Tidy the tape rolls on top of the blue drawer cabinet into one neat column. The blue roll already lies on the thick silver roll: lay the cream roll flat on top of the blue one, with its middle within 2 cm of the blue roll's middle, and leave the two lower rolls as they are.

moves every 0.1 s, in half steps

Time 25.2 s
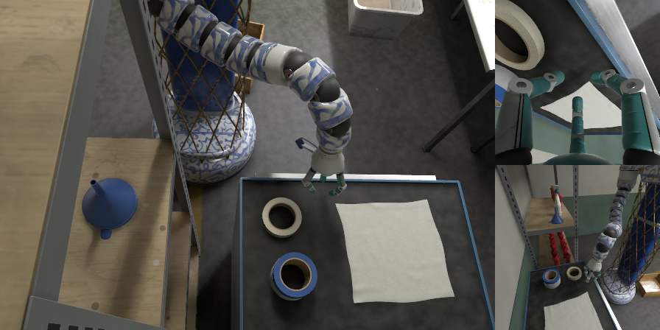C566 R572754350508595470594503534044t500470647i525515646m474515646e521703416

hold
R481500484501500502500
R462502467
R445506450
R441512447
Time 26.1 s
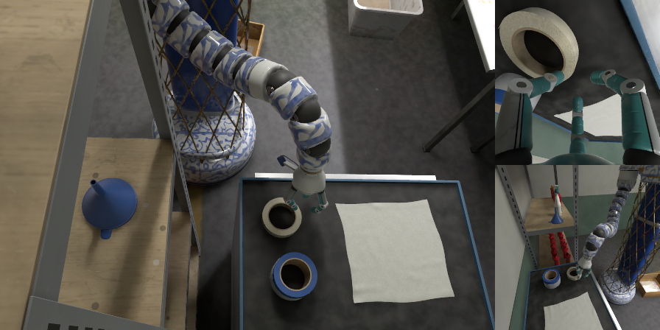C566 R559759338507595470594504534044t500470647i525515646m474515646e513707408

R481538484
R490528492
R496516499
R498508501
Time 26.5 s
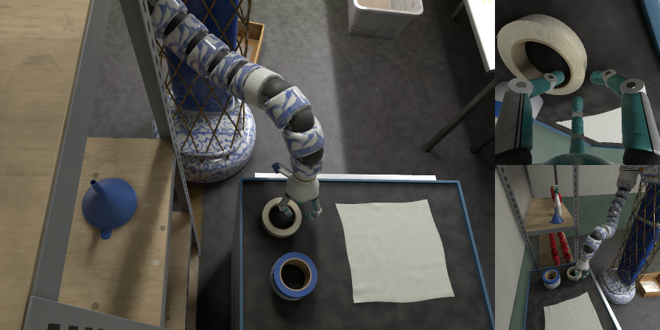C566 R557765335507595470594504534044t500470647i525515646m474515646e510710407

hold
R501500502
hold
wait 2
Rt500506499i496498500m504498500
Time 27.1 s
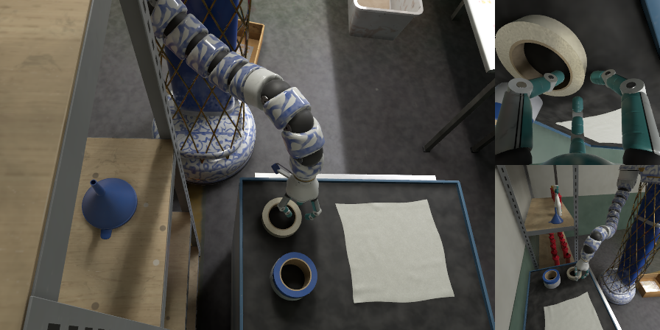C566 R557765335507595470594504534044t500470647i525515646m474515646e510710407

hold
Rt500505500i496498500
Rt500504500i496498500m504498500
Rt500504500i496498500m504498500
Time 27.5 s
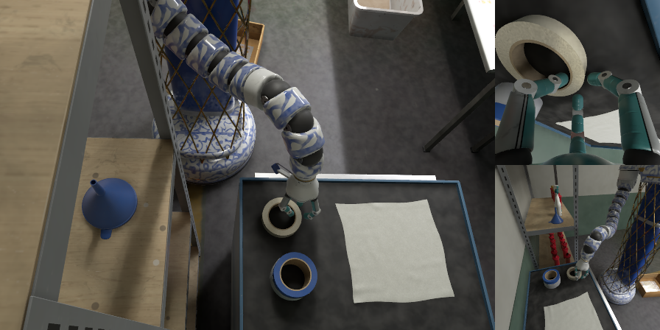C566 R557765335507595470594504534032t500477646i521512646m479512646e510710407

Rt500505500i496498500m504498500
Rt500504500i496497500m504498500
Rt500504500i496497500m504498500
Rt500505500i496497500m504497500
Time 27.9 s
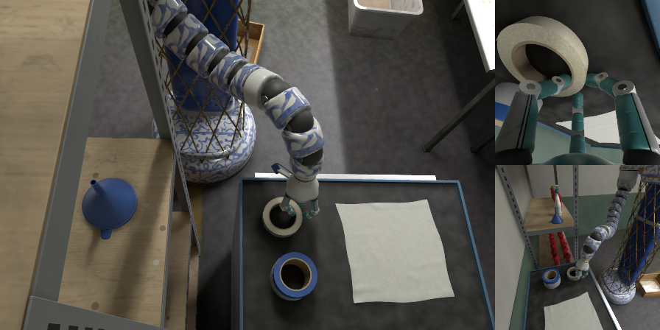C566 R557765335507595470594504534023t500481647i517510647m483510647e510710407

Rt500499500i501500500m504497500
Rt500503498i497498498m503498498
Rt500506497i492495496m507496496
Rt500508497i491494496m507495496
Rt500508497i494495497
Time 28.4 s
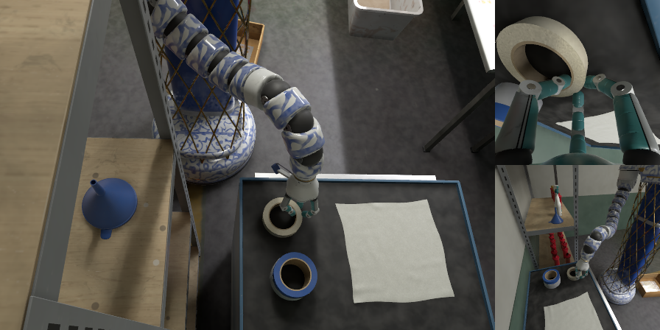C566 R557765335507595470594504534018t500482646i513509645m486510646e510710407

Ri497496498m506494497
Rm505494497
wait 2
R500480500499500502500
R499460498499498504500i498495499m504493497
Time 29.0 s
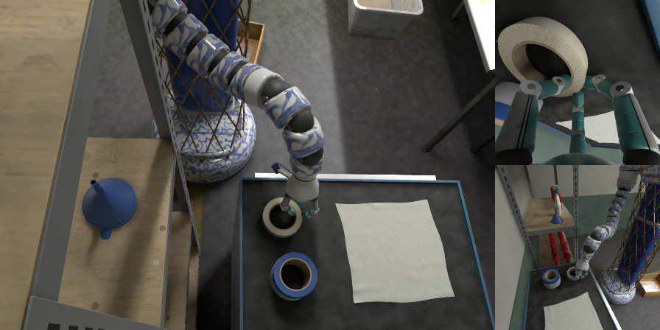C566 R557764335507595470594504534018t500481646i512509645m486510646e510710407

R500432494498494507500
R501414489496488509500
R501402479494476510500
R498406469496466509500
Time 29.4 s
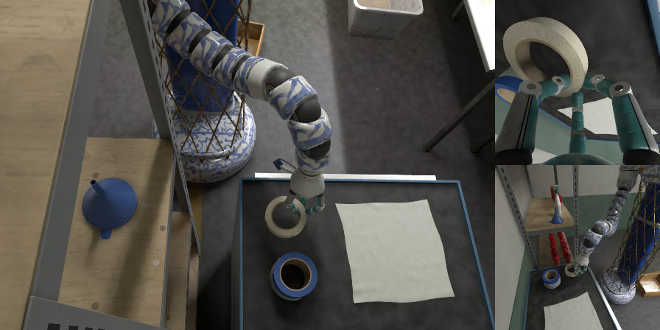C566 R557751333505595468591509541018t500481647i512508645m486509645e513703405

R497422451498458507500i500495498
R498440430499454504500
R501458411499454502500
R502472398498452501500
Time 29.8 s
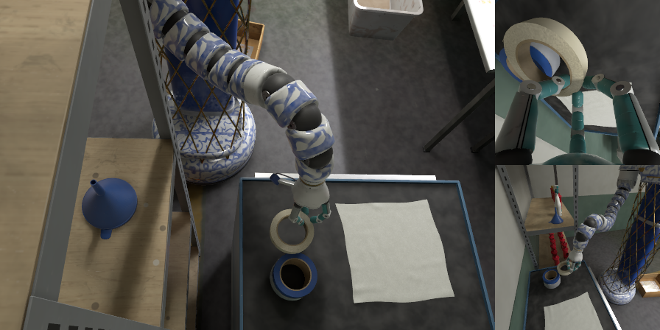C566 R557742321510595470578512562018t500481647i513508645m486509645e511692395

R500490399500454500500t500509496i500496500m503493498
R499496401499456498500e459430399
R494506417499460498500e463438415
R495506435499466496500e469446430
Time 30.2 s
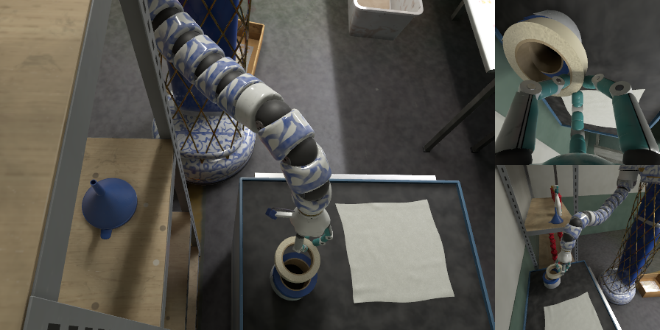C566 R557742306516595473560512579018t500481647i513508645m486508646e505680378

R496512455499474496500e476456448
R499512471
R500512484
hold
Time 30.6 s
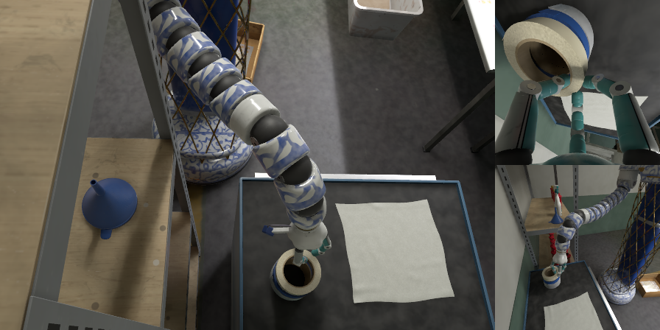C566 R557744301520595475553511584018t500480647i513508645m486508646e502674371

hold
hold
hold
hold
R501500502
